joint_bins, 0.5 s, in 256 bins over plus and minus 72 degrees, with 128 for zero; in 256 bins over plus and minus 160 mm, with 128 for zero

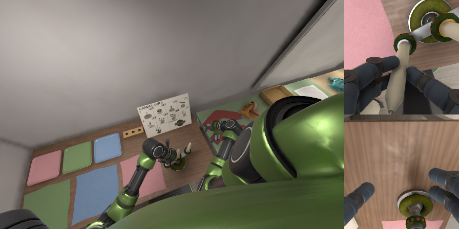R joints 51 -14 111 39 -81 128, 331 -391 199, -1 21 -98, -100 -8 0, 63, tips 0 -41 145, 12 39 147, -12 40 147. L joints -49 -11 121 31 -92 122, 260 -53 269, 3 7 -100, -38 -92 -8, 6, tips 0 12 144, 12 -11 146, -12 -12 146. Torso joints 808. Base. Head -20 58. Camera 96 -25 1039, 50 -18 -85, -34 -94 0

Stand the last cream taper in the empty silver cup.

128 128 128 128 128 128 129 128 128 128 128 128 128 128 128 128 128 128 126 128 130 127 0 128 129 129 128 128 128 128 129 127 128 128 128 128 128 128
